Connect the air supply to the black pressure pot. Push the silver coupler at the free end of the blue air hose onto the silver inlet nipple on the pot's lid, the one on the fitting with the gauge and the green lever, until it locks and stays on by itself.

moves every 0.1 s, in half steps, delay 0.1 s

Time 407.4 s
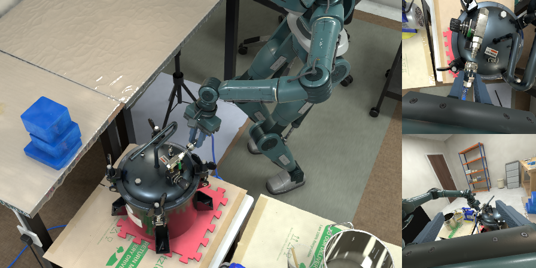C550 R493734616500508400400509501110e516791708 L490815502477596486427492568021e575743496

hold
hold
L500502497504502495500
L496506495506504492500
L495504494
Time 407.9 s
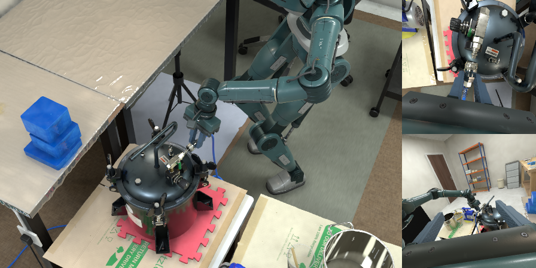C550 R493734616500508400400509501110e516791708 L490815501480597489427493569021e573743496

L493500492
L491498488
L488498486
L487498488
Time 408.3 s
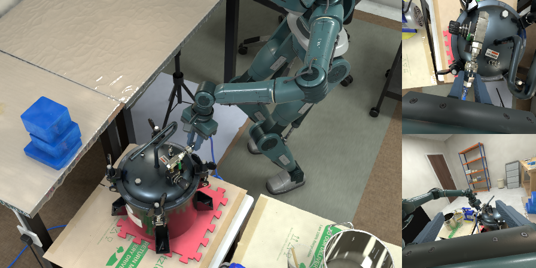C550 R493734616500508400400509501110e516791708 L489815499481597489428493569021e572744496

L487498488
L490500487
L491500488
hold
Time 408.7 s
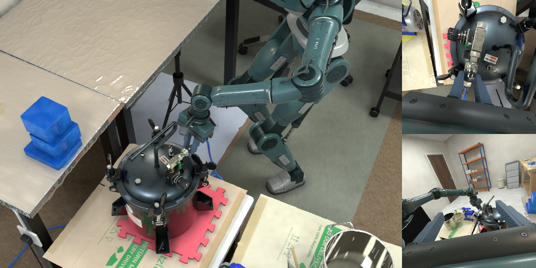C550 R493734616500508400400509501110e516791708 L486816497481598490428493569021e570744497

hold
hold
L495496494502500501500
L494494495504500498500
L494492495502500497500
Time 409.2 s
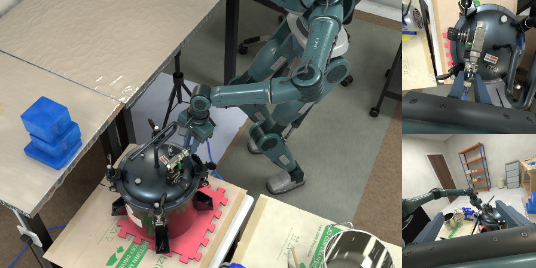C550 R493734616500508400400509501110e516791708 L486816497482598491428493569021e569744497

L494492495501500498500
hold
hold
hold
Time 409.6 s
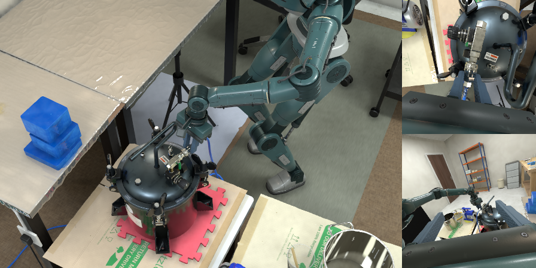C550 R493734616500508400400509501110e516791708 L486815497485599494428493569021e568744498

hold
hold
hold
L497496498
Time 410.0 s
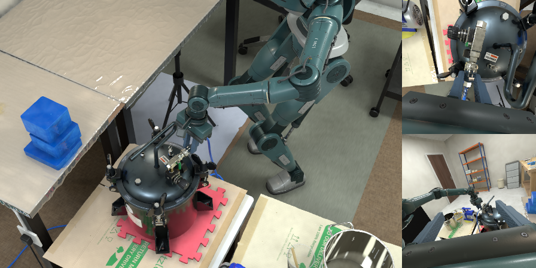C550 R493734616500508400400509501110e516791708 L486815497485599494428493569021e568744498

L498496499
L502496501
L505496504
hold
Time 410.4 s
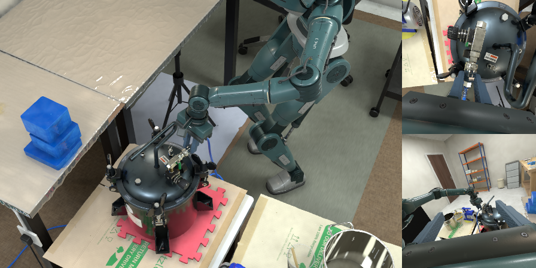C550 R492734616500508400400509501110e516791708 L486815497483598492428493569021e569744497

hold
L502496501501500498527
L500496500
hold
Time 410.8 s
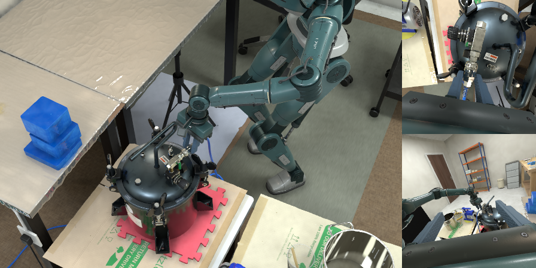C550 R493734616500508400400509501110e516791708 L486814497484598493428493569034e569744498

L502500501
L505490506499500502500
L513476512498500503500
L525456526495500506500
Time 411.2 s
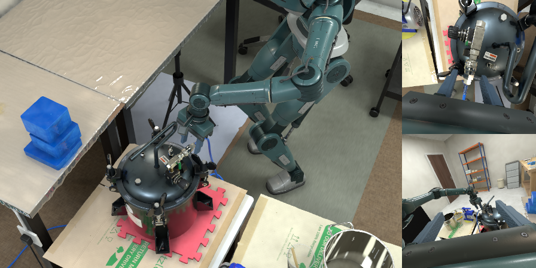C550 R493734616500508400400509501110e516791708 L487813498483598492428493569048e569743497

L536440539492500507500
L540440543492500507500
L537452538492500507500e540478490
L525468526495500504500
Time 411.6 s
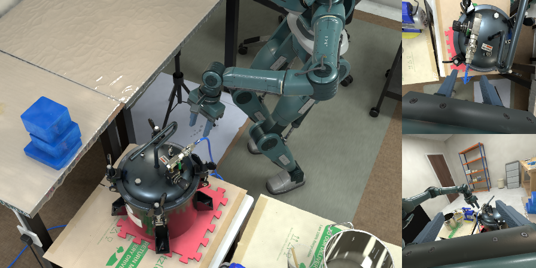C550 R493734616500507400400509501110e516791708 L494800506477596487428493569048e579739494

L515480516499498502500
L507492508
L502498501500500500500
hold
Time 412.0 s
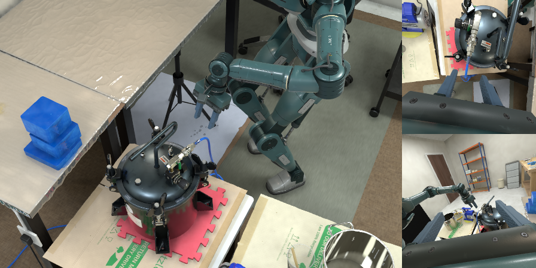C550 R493734616500508400400509501110e515791708 L497797509476596485428493569048e582737494

hold
hold
hold
hold
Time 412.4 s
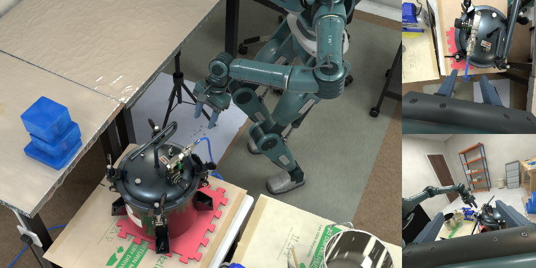C550 R493734616500508400400509501110e516791708 L497797509476596485428493569048e582737494

hold
hold
hold
hold
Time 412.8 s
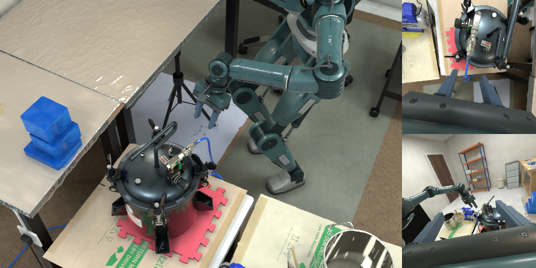C550 R493734616500508400400509501110e516791708 L497797509476596485428493569048e582737494

done
